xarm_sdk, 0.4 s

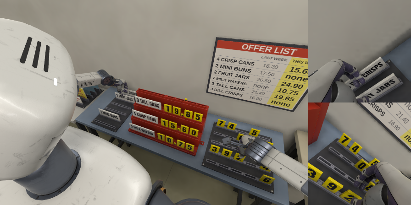R 521 -349 883, 3 0 -100, 100 -1 3, 21, tips 15 29 125, 24 65 126, 6 65 126, -10 40 66, -21 39 59. L 691 413 887, 4 0 -100, -100 1 -4, 26, tips 15 -26 124, 23 -67 126, 7 -67 125, -10 -40 66, -21 -39 59. Base. Camera 25 -206 1571, 64 37 -67, 44 -90 -8
right.set_servo_cartesian([521.1, -349.0, 883.1, 178.1, -0.1, 89.6])
right.set_gripper_position(188)
right.move_thumb(14.5, 28.7, 124.8)
right.move_index(24.0, 64.9, 125.7)
right.move_middle(6.3, 65.1, 125.9)
right.move_ring(-9.7, 40.1, 65.9)
right.move_little(-21.4, 39.3, 59.4)
left.set_servo_cartesian([690.9, 413.2, 887.0, -177.9, -0.1, -90.4])
left.set_gripper_position(230)
left.move_thumb(15.1, -26.3, 124.4)
left.move_index(23.4, -67.3, 125.6)
left.move_middle(6.9, -67.2, 124.8)
left.move_ring(-9.8, -40.1, 66.1)
left.move_little(-21.1, -39.4, 59.5)
base.move(0.0, 0.0, 0.0)

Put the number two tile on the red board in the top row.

right.set_servo_cartesian([522.0, -350.1, 862.6, 178.1, 0.0, 89.6])
right.set_gripper_position(34)
right.move_thumb(14.7, 38.1, 124.8)
right.move_index(24.0, 55.3, 125.7)
right.move_middle(6.2, 55.4, 125.8)
right.move_little(-21.0, 39.2, 59.0)
left.set_servo_cartesian([691.1, 413.1, 886.9, -178.0, -0.1, -90.4])
left.set_gripper_position(233)
left.move_thumb(15.0, -25.8, 124.4)
left.move_index(23.6, -67.5, 125.6)
left.move_middle(7.0, -68.1, 124.8)
left.move_ring(-9.9, -40.0, 65.9)
left.move_little(-20.9, -39.5, 59.5)
